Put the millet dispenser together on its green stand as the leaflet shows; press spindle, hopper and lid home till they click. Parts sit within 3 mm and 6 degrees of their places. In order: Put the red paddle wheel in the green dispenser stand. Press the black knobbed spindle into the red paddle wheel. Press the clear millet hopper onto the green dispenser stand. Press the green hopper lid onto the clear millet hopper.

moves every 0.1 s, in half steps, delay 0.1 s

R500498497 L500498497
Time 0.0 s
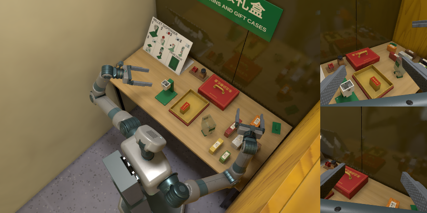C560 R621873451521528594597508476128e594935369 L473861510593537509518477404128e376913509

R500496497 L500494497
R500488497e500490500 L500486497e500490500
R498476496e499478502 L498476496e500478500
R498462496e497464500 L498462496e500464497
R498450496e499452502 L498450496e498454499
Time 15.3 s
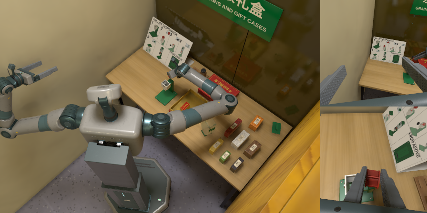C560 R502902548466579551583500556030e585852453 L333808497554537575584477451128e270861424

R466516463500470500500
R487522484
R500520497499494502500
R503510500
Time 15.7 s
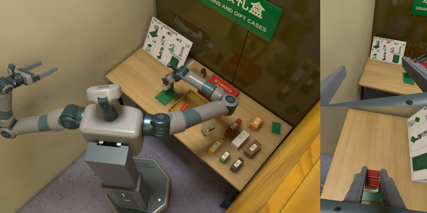C560 R494905540456579543570499572030e585852452 L333808497554537575584477451128e270860424

hold
hold
hold
R500498500
R497498500
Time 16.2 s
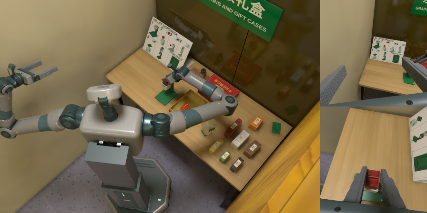C560 R494906540455579542569500572030e585853452 L333808497554537575584477451128e270860424

R497500500
R498504499e499496504
R501508498
R501510498
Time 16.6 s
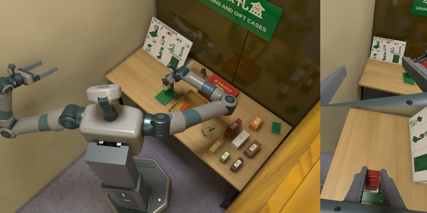C560 R494907540455579542569500572030e585853452 L333808497554537575584477451128e270860424

R501512498
R500512497
R501512498
R501512498
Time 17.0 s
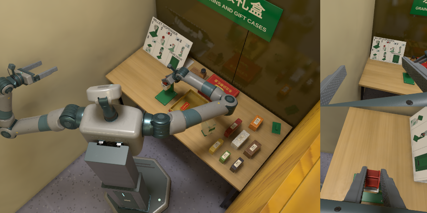C560 R494909540455579542569500572030e585853452 L333808497554537575584477451128e270861424

R503512497
R501512496
R501512496
R500512497
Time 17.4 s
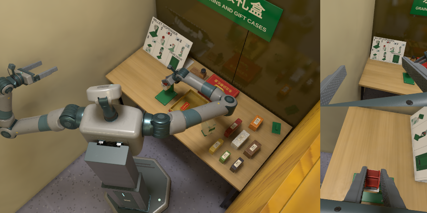C560 R494911540455579542569500572030e585854452 L333808497554537575584477451128e270861424

R500510497
R501510498
R501510498
R501512498
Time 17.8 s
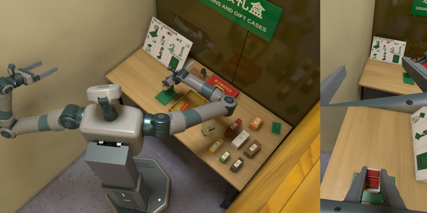C560 R494913540455579542569500572030e584855452 L333808497554537575584477451128e270861424

R501512498
R501512498
R501512498
R500512497
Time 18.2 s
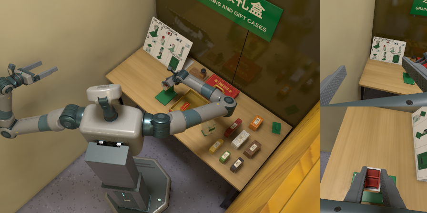C560 R494916540455579542569500572030e584856452 L333808497554537575584477451128e270860424

R500508497
hold
hold
R501498498500500500500
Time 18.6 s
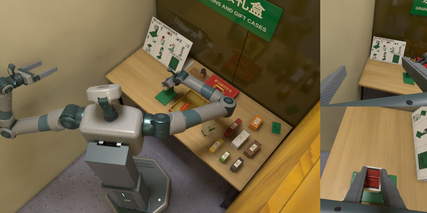C560 R494917540456579543569500572030e584857452 L333808497554537575584477451128e270860424

hold
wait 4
R500498497500500500516
hold
hold
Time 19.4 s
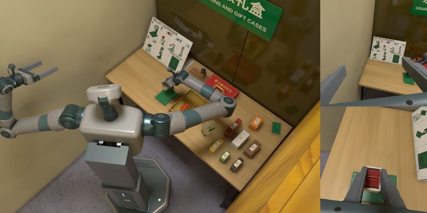C560 R494917540456579543569500572044e584857452 L333808497554537575584477451128e270860424

hold
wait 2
R510482488
R521464479
R533444468
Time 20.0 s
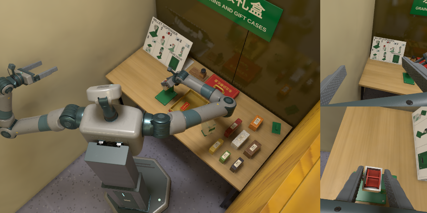C560 R494917540456579543569500572046e584857451 L333808497554537575584477451128e270860424

R538440464497502503500
R542456478487510515500
R541476495473518532503
R539490513462528544500
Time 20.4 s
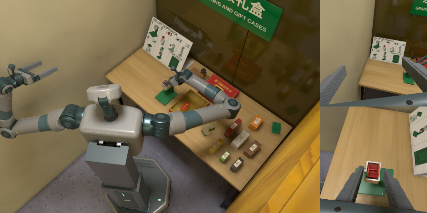C560 R500907535455579542571503571046e589851445 L333808497554537575584477450128e270861424

R540492521458532551500
R539488523460538553500
R539488523462540554504
R539486525463544552500
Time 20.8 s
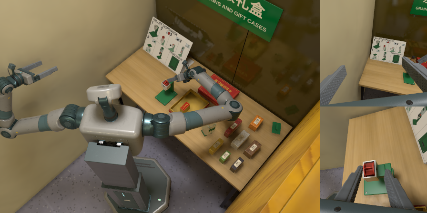C560 R507906538440572534576538553049e590851442 L333808497554537575584477451128e270860424

R539490528464546551500
R539492534464550548500
R538498535462550544503
R536504538461552543500
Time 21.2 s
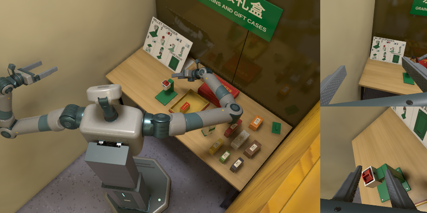C560 R513904543429560537569569521053e590853439 L333808497554537575584477451128e270861424

R531508540460552540500
R530512542460554540500
R527516542462554538504
R524520542462554538500
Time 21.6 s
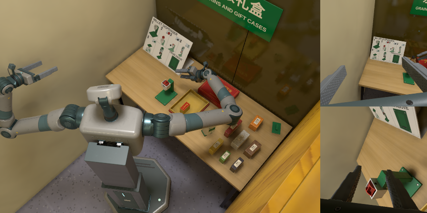C560 R519906550428551547550585483056e590855438 L333808497554537575584477451128e270861424

R523522544460554537500
R522524542460556540500e495498515
R522524542462556538503
R522524542463556540500
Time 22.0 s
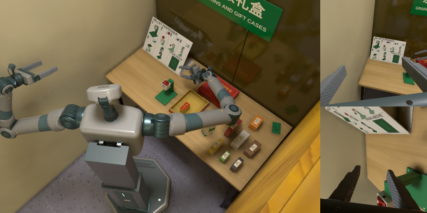C560 R523910558433547557518585451060e589857439 L333808497554537575584477451128e270860424

R522526542465556541500
R522526542468556541500
R523526541468558541500
R523522541472556539500
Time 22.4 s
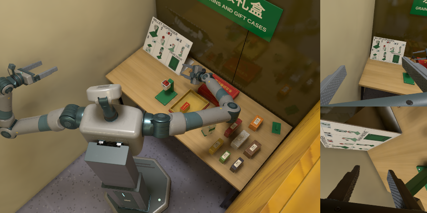C560 R527914565443546568479572434063e588856442 L333808497554537575584477451128e271861424

R523520538473552537500
R524520534477550536500
R527518533480548533500
R532520533480552533500
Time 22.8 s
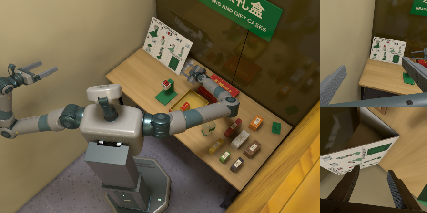C560 R531918572456545577443552437063e587850449 L333808497554537575584477451128e271861424

R537520534481556534500
R544522535480560536500
R548524533482564537500
R552524532483568535500
